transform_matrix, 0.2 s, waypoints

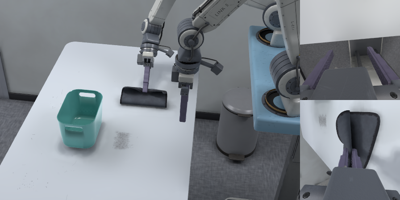R 724 -98 39, -2 75 -67, 1 -67 -75, 7. L 566 225 233, 0 0 -100, 0 -100 0, 80. Camera 541 1255 1063, 9 -78 -62, -99 -14 2
right matrix: 1.000 0.014 -0.017 0.724 0.023 -0.666 0.745 -0.098 -0.001 -0.745 -0.667 0.039; gripper: 0.007
left matrix: 1.000 0.000 0.000 0.566 0.000 -1.000 0.000 0.225 0.000 0.000 -1.000 0.233; gripper: 0.080

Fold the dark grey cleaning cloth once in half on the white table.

right matrix: 1.000 0.011 -0.014 0.724 0.018 -0.667 0.745 -0.107 -0.001 -0.745 -0.667 0.037
left matrix: 1.000 0.000 0.000 0.566 0.000 -1.000 0.000 0.226 0.000 0.000 -1.000 0.234
